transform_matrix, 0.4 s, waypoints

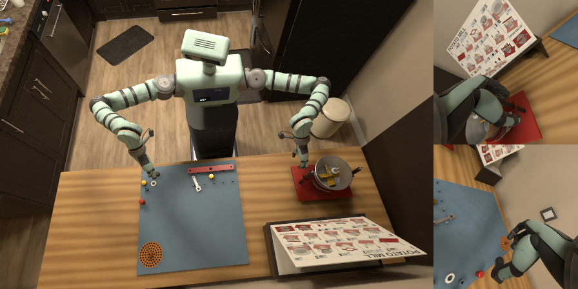R 508 -293 287, 3 -14 -99, 91 42 -3, 28, tips 13 12 90, 13 67 92, 5 36 62. L 504 357 221, 0 1 -100, -96 -27 0, 43, tips 13 -12 105, 18 -67 106, 4 -67 105. Base. Camera 847 -36 1207, -43 3 -90, 10 99 -1
right matrix: -0.420 0.907 0.028 0.508 0.897 0.420 -0.141 -0.293 -0.139 -0.034 -0.990 0.287; gripper: 0.028; thumb: 0.013 0.012 0.090; index: 0.013 0.067 0.092; middle: 0.005 0.036 0.062
left matrix: 0.273 -0.962 -0.001 0.504 -0.962 -0.273 0.006 0.357 -0.006 -0.001 -1.000 0.221; gripper: 0.043; thumb: 0.013 -0.012 0.105; index: 0.018 -0.067 0.106; middle: 0.004 -0.067 0.105
base: 0.000 0.000 0.000

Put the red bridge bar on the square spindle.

right matrix: -0.420 0.907 0.028 0.508 0.897 0.420 -0.139 -0.294 -0.138 -0.034 -0.990 0.286; thumb: 0.012 0.011 0.090; middle: 0.005 0.037 0.062
left matrix: 0.165 -0.986 -0.006 0.476 -0.986 -0.165 0.002 0.214 -0.003 0.005 -1.000 0.182; thumb: 0.013 -0.011 0.105; middle: 0.003 -0.068 0.105
